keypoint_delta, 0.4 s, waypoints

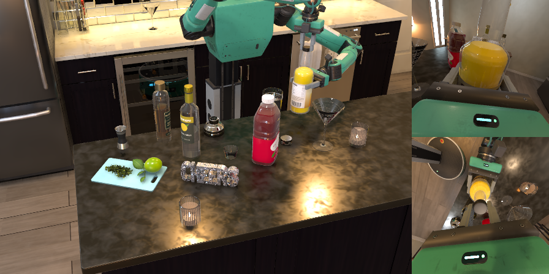R 407 700 1838, 0 100 1, 85 0 -53, 31. L 392 860 1831, -83 1 -56, -56 -1 83, 81. Base. Camera 1042, -1 52 85, 100 2 0

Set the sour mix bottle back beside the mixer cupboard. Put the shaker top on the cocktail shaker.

R499502500535500492461500508 L496498509511502469513498495 B500500500
